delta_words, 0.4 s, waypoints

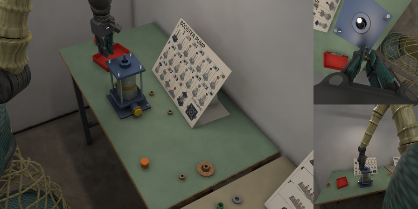R -205 842 1135, -1 100 -1, -73 -1 -69, 15. Base. Camera 1112, 0 71 70, 100 0 0

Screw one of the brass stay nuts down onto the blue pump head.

R right 3 down 1 near 3 tipaway 0 close 3 B500500500
